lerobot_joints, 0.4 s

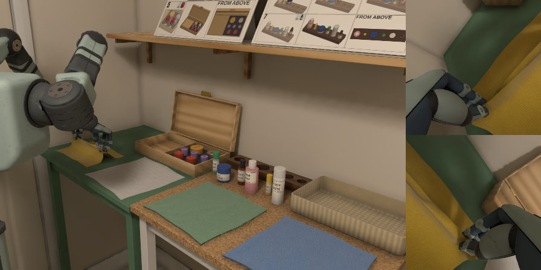R joints 119 -11 43 101 61 6 45, 497 -50 838, 0 0 -100, 87 -49 0, 0, tips 12 32 105, 21 40 105, 3 41 105, -10 38 103. L joints 120 -8 -8 87 -26 3 -18, 600 120 837, 1 -1 -100, -86 51 -1, 0, tips 13 -31 105, 18 -42 106, 3 -41 105, -10 -38 102. Torso joints 687. Base. Camera -700 -747 1339, 92 23 -32, 25 -97 1
{"right_j1.pos": 119.1, "right_j2.pos": -10.7, "right_j3.pos": 43.2, "right_j4.pos": 101.3, "right_j5.pos": 61.3, "right_j6.pos": 6.3, "right_j7.pos": 45.4, "right_grip.pos": 0, "right_thumb_x.pos": 12.2, "right_thumb_y.pos": 32.1, "right_thumb_z.pos": 104.9, "right_index_x.pos": 20.8, "right_index_y.pos": 39.9, "right_index_z.pos": 104.8, "right_middle_x.pos": 2.6, "right_middle_y.pos": 40.5, "right_middle_z.pos": 105.0, "right_ring_x.pos": -10.4, "right_ring_y.pos": 38.0, "right_ring_z.pos": 102.6, "left_j1.pos": 120.1, "left_j2.pos": -7.6, "left_j3.pos": -8.0, "left_j4.pos": 87.4, "left_j5.pos": -25.7, "left_j6.pos": 3.3, "left_j7.pos": -17.9, "left_grip.pos": 0, "left_thumb_x.pos": 12.6, "left_thumb_y.pos": -30.6, "left_thumb_z.pos": 105.1, "left_index_x.pos": 18.2, "left_index_y.pos": -42.2, "left_index_z.pos": 105.6, "left_middle_x.pos": 2.6, "left_middle_y.pos": -41.1, "left_middle_z.pos": 105.5, "left_ring_x.pos": -10.5, "left_ring_y.pos": -38.2, "left_ring_z.pos": 101.8, "t1.pos": 686.7, "forward.pos": 0.0, "left.pos": 0.0, "turn_left.pos": 0.0}

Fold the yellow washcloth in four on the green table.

{"right_j1.pos": 125.3, "right_j2.pos": -9.7, "right_j3.pos": 47.8, "right_j4.pos": 107.8, "right_j5.pos": 64.0, "right_j6.pos": 3.2, "right_j7.pos": 48.7, "right_grip.pos": 0, "right_thumb_x.pos": 14.2, "right_thumb_y.pos": 49.3, "right_thumb_z.pos": 98.4, "right_index_x.pos": 17.0, "right_index_y.pos": 31.4, "right_index_z.pos": 101.2, "right_middle_x.pos": 3.4, "right_middle_y.pos": 36.4, "right_middle_z.pos": 102.9, "right_ring_x.pos": -10.4, "right_ring_y.pos": 37.9, "right_ring_z.pos": 102.6, "left_j1.pos": 127.8, "left_j2.pos": -8.0, "left_j3.pos": -8.4, "left_j4.pos": 95.7, "left_j5.pos": -27.2, "left_j6.pos": 3.6, "left_j7.pos": -18.9, "left_grip.pos": 0, "left_thumb_x.pos": 14.3, "left_thumb_y.pos": -48.1, "left_thumb_z.pos": 98.3, "left_index_x.pos": 17.0, "left_index_y.pos": -31.4, "left_index_z.pos": 101.0, "left_middle_x.pos": 3.5, "left_middle_y.pos": -36.8, "left_middle_z.pos": 102.5, "left_ring_x.pos": -10.5, "left_ring_y.pos": -38.0, "left_ring_z.pos": 101.7, "t1.pos": 686.9, "forward.pos": 0.1, "left.pos": 0.0, "turn_left.pos": 0.0}
